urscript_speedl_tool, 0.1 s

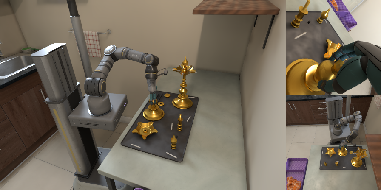R 25 557 809, 0 100 -1, -14 -1 -99, 40, tips 13 12 104, 20 65 105, 5 66 105. Base. Camera 660, -3 54 84, 100 6 0

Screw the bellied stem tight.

speedl(in_tool([0.000, 0.000, 0.000, 0.02, 0.00, -1.78]), a=5)
rq_move(127)
set_thumb([0.000, -0.020, 0.000])
set_index([0.000, 0.021, 0.000])
set_middle([0.000, 0.021, 0.000])
set_base([0.000, 0.000, 0.00])
